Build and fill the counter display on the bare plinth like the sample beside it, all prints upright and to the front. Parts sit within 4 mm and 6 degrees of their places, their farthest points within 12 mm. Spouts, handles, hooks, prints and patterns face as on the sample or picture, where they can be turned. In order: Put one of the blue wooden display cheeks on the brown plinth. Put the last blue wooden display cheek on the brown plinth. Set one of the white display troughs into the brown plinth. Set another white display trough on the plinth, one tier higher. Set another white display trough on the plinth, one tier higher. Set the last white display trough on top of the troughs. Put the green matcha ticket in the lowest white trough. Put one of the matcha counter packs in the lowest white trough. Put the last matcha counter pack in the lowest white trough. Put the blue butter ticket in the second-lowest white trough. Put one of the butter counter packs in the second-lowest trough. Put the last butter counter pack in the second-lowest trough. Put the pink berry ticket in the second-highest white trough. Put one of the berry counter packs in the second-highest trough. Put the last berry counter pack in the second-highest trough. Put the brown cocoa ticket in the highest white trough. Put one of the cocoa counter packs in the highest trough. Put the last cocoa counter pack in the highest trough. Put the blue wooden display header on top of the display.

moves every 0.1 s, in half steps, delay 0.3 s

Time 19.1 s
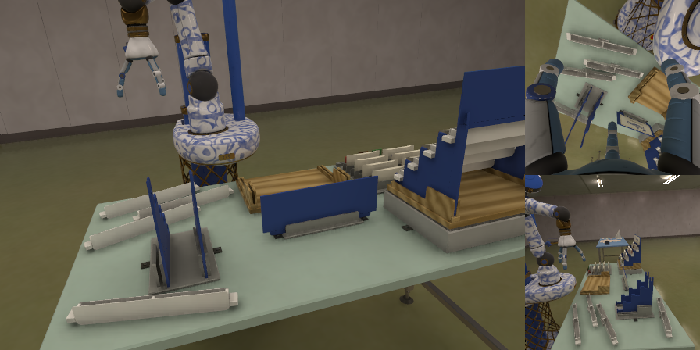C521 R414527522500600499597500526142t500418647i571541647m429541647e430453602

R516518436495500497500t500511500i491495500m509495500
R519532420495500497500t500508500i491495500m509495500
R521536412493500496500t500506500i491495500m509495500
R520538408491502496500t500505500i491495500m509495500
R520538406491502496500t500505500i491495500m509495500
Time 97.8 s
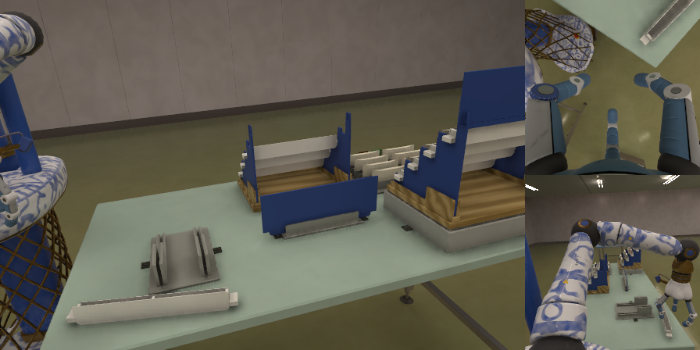C521 R376563390498600505526505404072t500456646i538522646m462522646e365485465

B504500500
hold
hold
hold
hold
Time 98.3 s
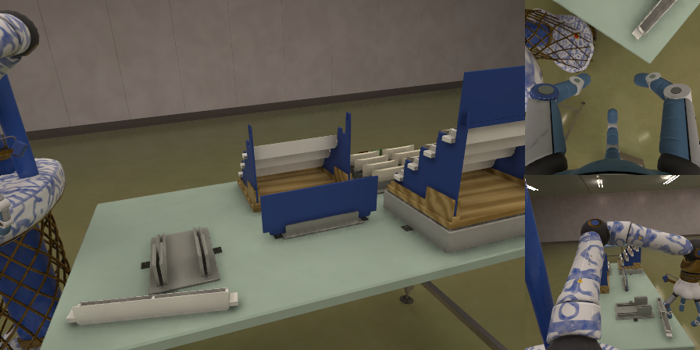C521 R378563385498600505526505404072t500456646i538522646m462522646e366485461

R506490501
R516484501500502500500
R536502502500504500500
R557526502498506500500
R575540504498506500500e529542498
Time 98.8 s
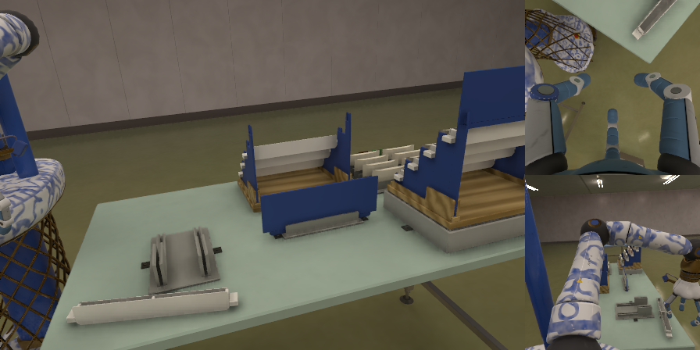C521 R379562385498600504526505404072t500456646i538522646m462522646e366485462

R581544505498506500500e531548497
R585548504497508497500e528548492
R587550504497508497500e527548489
R587550504497508497500e526550485
R585548502497508497500e524550483
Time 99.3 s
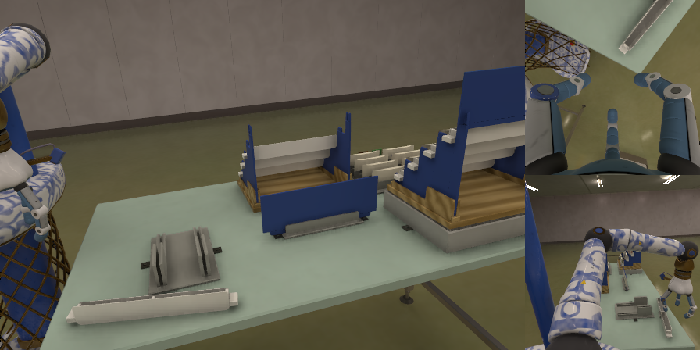C521 R397570387497600503521504402072t500456646i538522646m462522646e373496460

R585548502497508497500e523552478
R587548504498508498500e520554474
R587550504499508496500
R585550504497508495500
R575548502497506497500
